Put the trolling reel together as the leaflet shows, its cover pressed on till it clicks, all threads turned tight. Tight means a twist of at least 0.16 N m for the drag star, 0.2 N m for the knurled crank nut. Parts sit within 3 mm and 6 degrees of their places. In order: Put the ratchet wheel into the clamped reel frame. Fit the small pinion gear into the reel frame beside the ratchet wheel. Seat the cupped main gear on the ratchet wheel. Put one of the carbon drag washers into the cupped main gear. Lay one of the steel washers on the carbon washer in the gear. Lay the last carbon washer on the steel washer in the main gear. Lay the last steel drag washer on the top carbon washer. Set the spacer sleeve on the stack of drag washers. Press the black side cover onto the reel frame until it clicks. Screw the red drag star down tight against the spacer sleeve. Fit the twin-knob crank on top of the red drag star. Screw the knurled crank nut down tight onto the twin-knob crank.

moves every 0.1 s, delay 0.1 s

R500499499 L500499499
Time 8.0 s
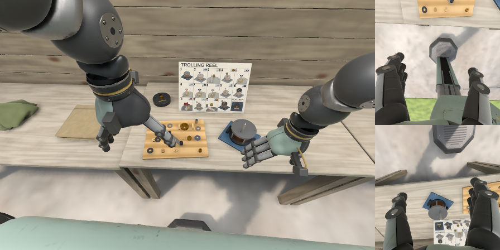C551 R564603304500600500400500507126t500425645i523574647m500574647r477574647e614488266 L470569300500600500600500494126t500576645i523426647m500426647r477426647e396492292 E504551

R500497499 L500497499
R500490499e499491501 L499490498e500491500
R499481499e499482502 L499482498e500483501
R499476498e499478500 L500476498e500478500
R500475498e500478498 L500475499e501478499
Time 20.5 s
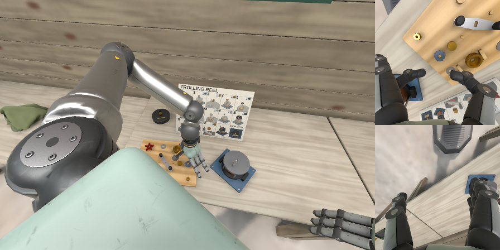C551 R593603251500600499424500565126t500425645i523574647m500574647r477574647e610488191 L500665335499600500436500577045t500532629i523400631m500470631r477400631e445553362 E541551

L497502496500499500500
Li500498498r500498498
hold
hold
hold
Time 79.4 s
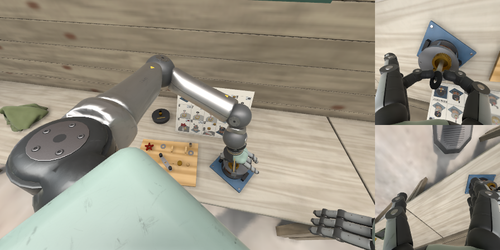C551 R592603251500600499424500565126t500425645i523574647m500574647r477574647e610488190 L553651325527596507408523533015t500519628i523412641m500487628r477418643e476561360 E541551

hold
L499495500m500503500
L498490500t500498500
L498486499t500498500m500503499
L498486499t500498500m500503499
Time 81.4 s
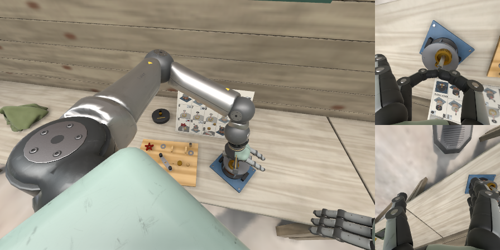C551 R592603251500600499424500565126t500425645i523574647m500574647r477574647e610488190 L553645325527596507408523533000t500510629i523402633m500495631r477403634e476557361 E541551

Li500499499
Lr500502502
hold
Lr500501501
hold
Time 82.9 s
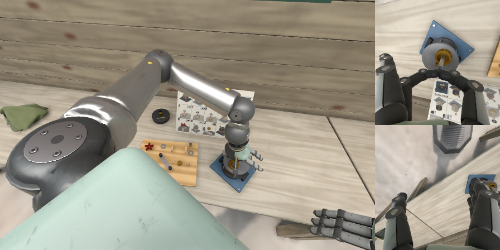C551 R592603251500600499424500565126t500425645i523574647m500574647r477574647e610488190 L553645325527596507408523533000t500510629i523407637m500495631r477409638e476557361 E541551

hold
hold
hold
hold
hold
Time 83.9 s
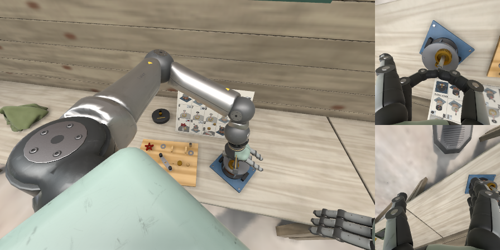C551 R592603251500600499424500565126t500425645i523574647m500574647r477574647e610488190 L553645325527596507408523533000t500510629i523407637m500495630r477409638e476557361 E541551

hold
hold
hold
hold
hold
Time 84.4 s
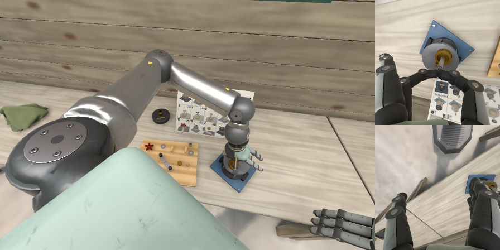C551 R592603251500600499424500565126t500425645i523574647m500574647r477574647e610488190 L553645325527596507408523533000t500510629i523407637m500495630r477409638e476557361 E541551

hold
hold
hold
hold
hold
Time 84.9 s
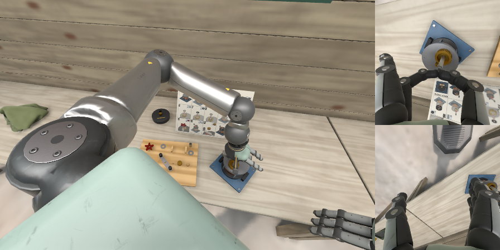C551 R592603251500600499424500565126t500425645i523574647m500574647r477574647e610488190 L553645325527596507408523533000t500510629i523407637m500495630r477409638e476557361 E541551

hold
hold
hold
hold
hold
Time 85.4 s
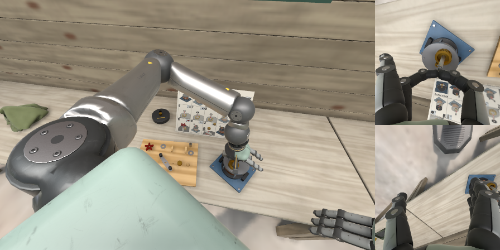C551 R592603251500600499424500565126t500425645i523574647m500574647r477574647e610488190 L553645325527596507408523533000t500510629i523407637m500495630r477409638e476557361 E541551

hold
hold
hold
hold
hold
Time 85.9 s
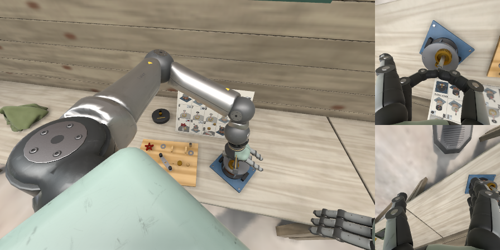C551 R592603251500600499424500565126t500425645i523574647m500574647r477574647e610488190 L553645325527596507408523533000t500510629i523407637m500495630r477409638e476557361 E541551

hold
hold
Lt500500499
hold
hold
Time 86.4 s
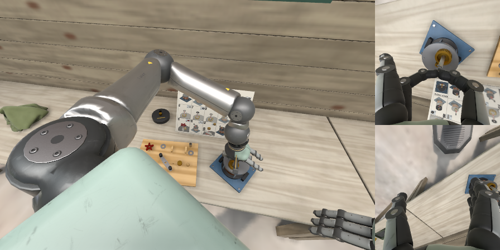C551 R592603251500600499424500565126t500425645i523574647m500574647r477574647e610488190 L553645325527596507408523533000t500510628i523407637m500495630r477409638e476557361 E541551

hold
Lt500499500
hold
hold
hold
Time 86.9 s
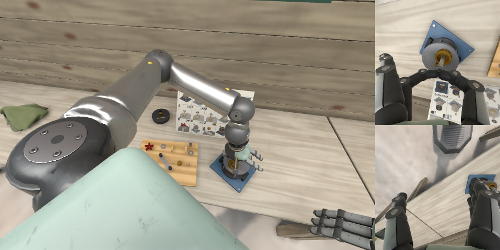C551 R592603251500600499424500565126t500425645i523574647m500574647r477574647e610488190 L553645325527596507408523533000t500510628i523407637m500495630r477409638e476557361 E541551

hold
Lt500498499
hold
hold
E495502
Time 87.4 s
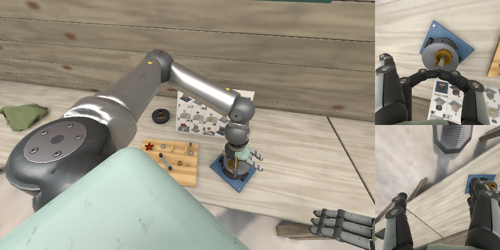C551 R592603251500600499424500565126t500425645i523574647m500574647r477574647e610488190 L553645325527596507408523533000t500510628i523407637m500495630r477409638e476557361 E541551

E475509
E444520
E410532
E383541
E371546
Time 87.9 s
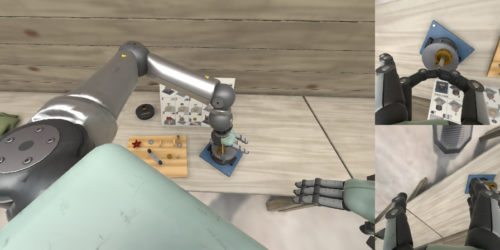C555 R588602270500600499413500550126t500425645i523574647m500574647r477574647e616487214 L535644335525596512404523515000t500510628i523407637m500495630r477409638e452556355 E530555

E374544
E392538
E425526
hold
hold
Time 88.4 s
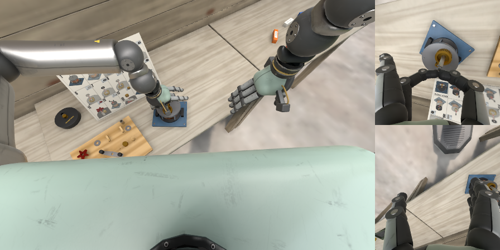C568 R552599318500600499400500490126t500425645i523574647m500574647r477574647e607484289 L471641341514596524413523456000t500510628i523407637m500495630r477409638e392554310 E495568

hold
hold
hold
hold
hold
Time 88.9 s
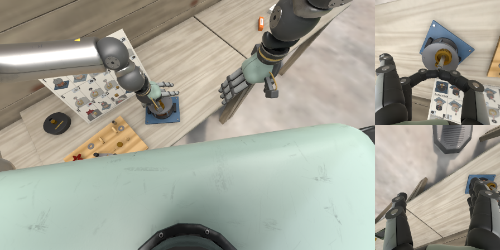C569 R547599322500600500401500484126t500425645i523574647m500574647r477574647e604484296 L465641339512596525416523451000t500510628i523407637m500495630r477409638e388553304 E491569

hold
hold
hold
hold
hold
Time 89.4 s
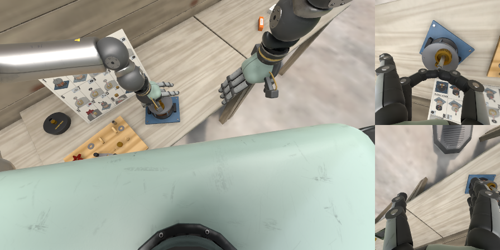C569 R547599322500600500401500484126t500425645i523574647m500574647r477574647e604484296 L465641339512596525416523451000t500510628i523407637m500495630r477409638e388553304 E491569

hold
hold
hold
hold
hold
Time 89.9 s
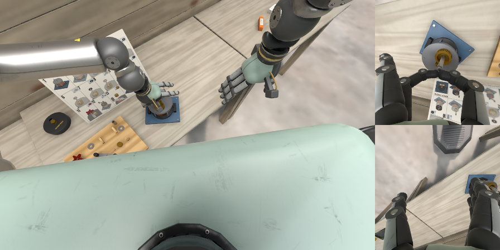C569 R547599322500600500401500484126t500425645i523574647m500574647r477574647e604484296 L465641339512596525416523451000t500510628i523407637m500495630r477409638e388553304 E491569

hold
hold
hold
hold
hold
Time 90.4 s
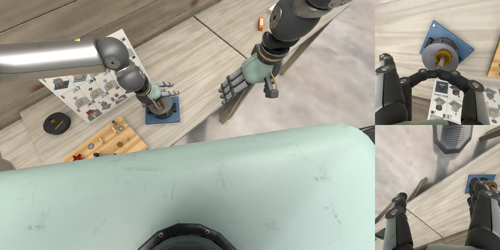C569 R547599322500600500401500484126t500425645i523574647m500574647r477574647e604484296 L465641339512596525416523451000t500510628i523407637m500495630r477409638e388553304 E491569

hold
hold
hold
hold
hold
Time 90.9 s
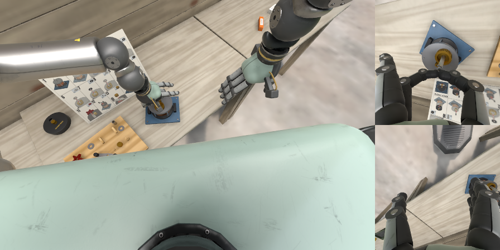C569 R547599322500600500401500484126t500425645i523574647m500574647r477574647e604484296 L465641339512596525416523451000t500510628i523407637m500495630r477409638e388553304 E491569

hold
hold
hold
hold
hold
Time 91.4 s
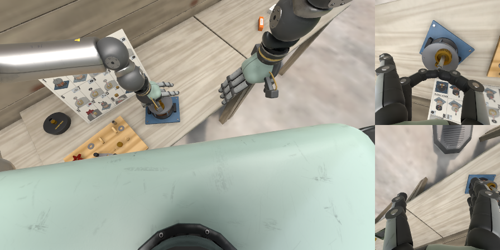C569 R547599322500600500401500484126t500425645i523574647m500574647r477574647e604484296 L465641339512596525416523451000t500510628i523407637m500495630r477409638e388553304 E491569

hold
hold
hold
E504489
E511465
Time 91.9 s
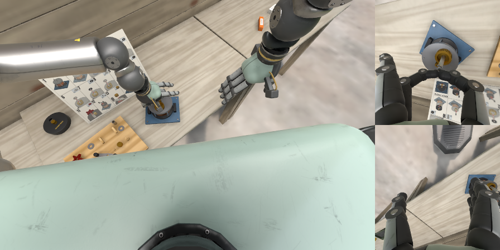C569 R547599322500600500401500484126t500425645i523574647m500574647r477574647e604484296 L465641339512596525416523451000t500510628i523407637m500495630r477409638e388553304 E491569

E519441
E522431
E518444
hold
hold
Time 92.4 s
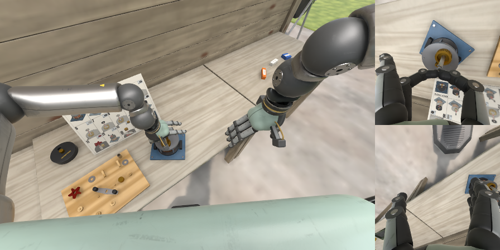C554 R553602312500600499400500493126t500425645i523574647m500574647r477574647e609487282 L473644337514596524412523458000t500510628i523407637m500495630r477409638e394557307 E496554

Lt500499500
hold
hold
hold
Lt500499499
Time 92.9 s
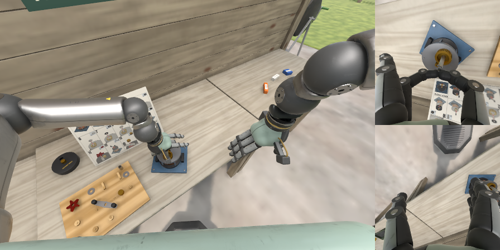C551 R555603311500600499400500494126t500425645i523574647m500574647r477574647e609488280 L475645336514596524411523460000t500510628i523407637m500495630r477409638e395557308 E497551

hold
hold
hold
hold
hold
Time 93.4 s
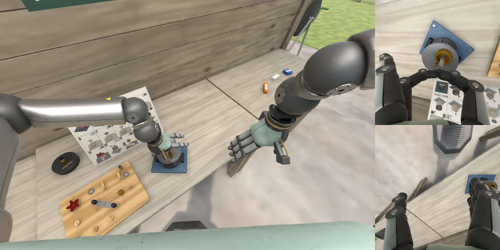C551 R555603311500600499400500494126t500425645i523574647m500574647r477574647e609488280 L475645336515596524411523460000t500510628i523407637m500495630r477409638e395557308 E497551

hold
hold
hold
hold
hold
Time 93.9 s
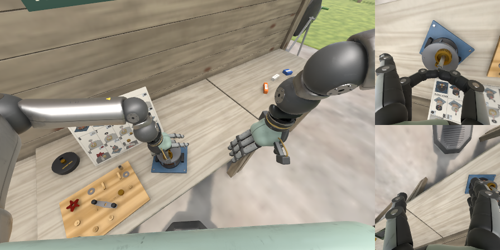C551 R555603311500600499400500494126t500425645i523574647m500574647r477574647e609488280 L475645336515596524411523460000t500510628i523407637m500495630r477409638e395557308 E497551

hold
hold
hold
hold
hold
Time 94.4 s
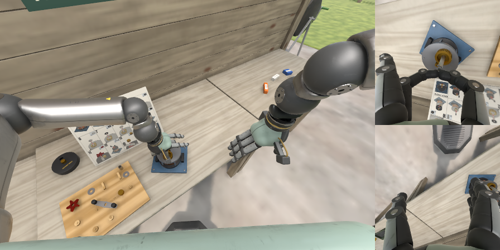C551 R555603311500600499400500494126t500425645i523574647m500574647r477574647e609488280 L475645336514596524411523460000t500510628i523407637m500495630r477409638e395557308 E497551

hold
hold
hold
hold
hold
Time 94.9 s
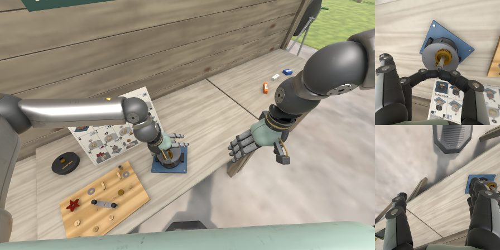C551 R555603311500600499400500494126t500425645i523574647m500574647r477574647e609488280 L475645336515596524411523460000t500510628i523407637m500495630r477409638e395557308 E497551

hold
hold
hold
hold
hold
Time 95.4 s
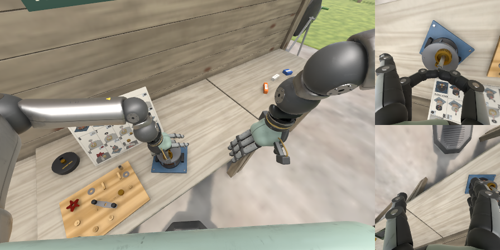C551 R555603311500600499400500494126t500425645i523574647m500574647r477574647e609488280 L475645336515596524411523460000t500510628i523407637m500495630r477409638e395557308 E497551

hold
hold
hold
R500499499500493500500e504506504
R500499499500484500500e509512507
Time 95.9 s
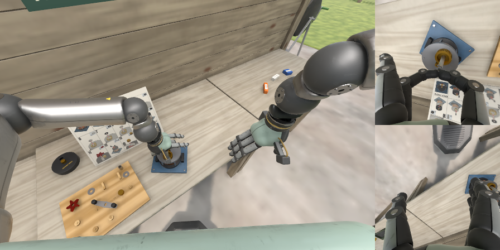C551 R555603311500600499400500494126t500425645i523574647m500574647r477574647e609488280 L475645336515596524411523460000t500510628i523407637m500495630r477409638e395557308 E497551

R499500499500475500500e512517509
R500500498500468500500 Lt500498500
R500499498500462500500e502504503
R499498499501458500500
R498499499501456500500
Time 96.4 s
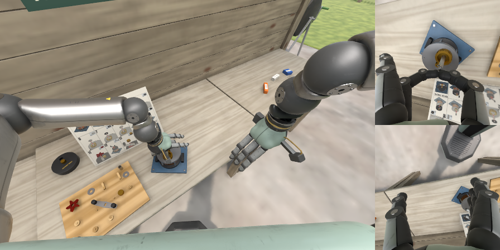C551 R555603311500600499415500447126t500425645i523574647m500574647r477574647e613494282 L474645336514596524411523460000t500510628i523407637m500495630r477409638e394557308 E497551

R499500498500456499500 Lt500499499
R500500498500456499500e499501502
R500499499500457500500e503506503
R500499499500456500500e506510505
R500499499500456500500e508514507
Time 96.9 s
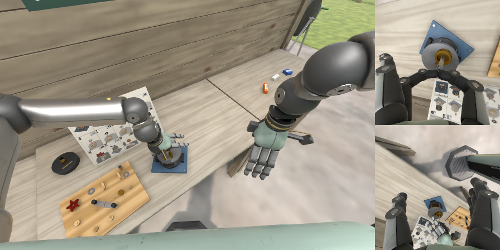C551 R555603311501600500481500402126t500425645i523574647m500574647r477574647e614494282 L475645336515596524411523460000t500510628i523407637m500495630r477409638e395557308 E497551

R500500498500456500500e509517507
R499499499501457500500e509517507
R499499499501457500500e506513506
R500499498500456500500e505512506
R500500498500457500500e505513506
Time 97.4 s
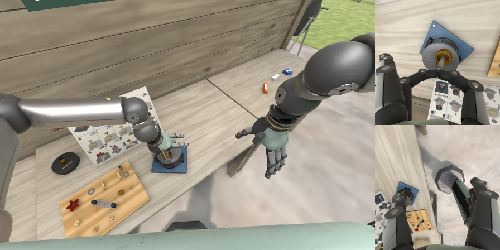C551 R554603311500600501559500420126t500425645i523574647m500574647r477574647e618502285 L475645336514596524411523460000t500510628i523407637m500495630r477409638e395557308 E497551

R499500499500457500500e504513506
R500499499501460500500e502510504
R500499499501465500500
R499499498500472500500e500502502
R499499498500480500500
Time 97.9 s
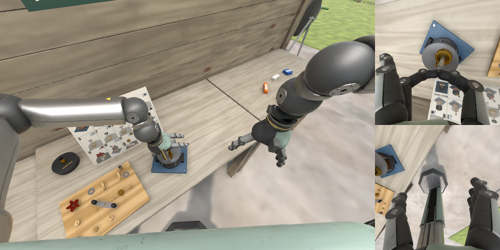C551 R555603311500600501598501483126t500425645i523574647m500574647r477574647e621507286 L475645336515596524411523460000t500510628i523407637m500495630r477409638e395557308 E497551

R499499499500489500500
hold
hold
hold
hold
L499492499
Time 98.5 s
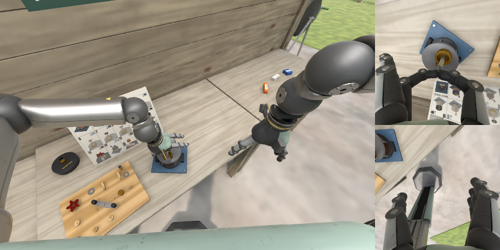C551 R555603311500600500600500502126t500425645i523574647m500574647r477574647e621507286 L475645336514596524411523460000t500510628i523407637m500495630r477409638e395557308 E497551

L500485498i500496497m500502499
L500483498t500505500m500496500r500497498
L501484497498500500500t500514501i500496497m500484501r500492494
L502484496495500503500t500520501i500496497m500477501r500489491e510480508
Re499499501 L503484496492500505500t500518502i500496496m500480501r500491492e521469513
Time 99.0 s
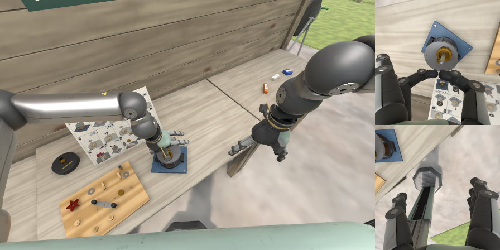C551 R555603311500600500600500502126t500425645i523574647m500574647r477574647e621507286 L475638336515596523411523460005t500513628i523404635m500491630r477407637e394554308 E497551

L504483495490499507500t500512501i500496496r500494495e524465513
L505482494489499507500t500505500i500496496e525469511
L504483494490500506500t500502500i500493494m500498499e523475508
R499499498 L502487495492500505500t500501500e519482506
L501491495494499503500e515487504
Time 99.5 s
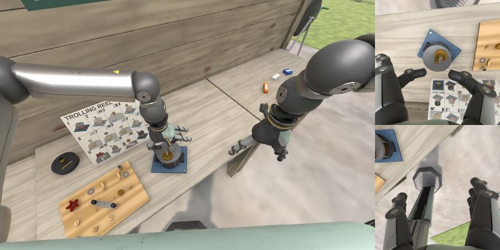C551 R555602311500600500600500502126t500425645i523574647m500574647r477574647e620506286 L477629333504600506410506456041t500530629i523402634m500472631r477397629e406537314 E497551

L500494497497499502500i500498498e509489502
L499498498499500501500e505494501
hold
hold
hold
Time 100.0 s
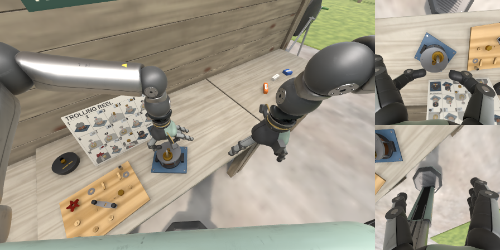C551 R555603311500600500600500502126t500425645i523574647m500574647r477574647e621507286 L477627332500600500411500455042t500531629i523397629m500471630r477397629e410533315 E497551

Lt500499499 B498499501
B493496505
B486492510
B479488515
B471484519
B464479524
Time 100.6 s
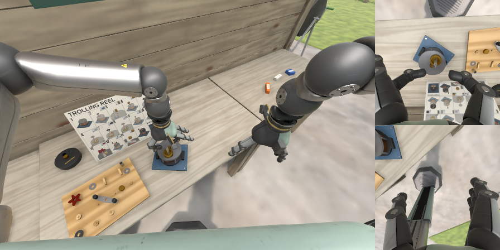C551 R555603310500600500600500502126t500425645i523574647m500574647r477574647e622507285 L477628331500600500410500455041t500530629i523397629m500471630r477397629e411533314 E497551

B459476528
B455473531
B450470534
B446468538
B444466540
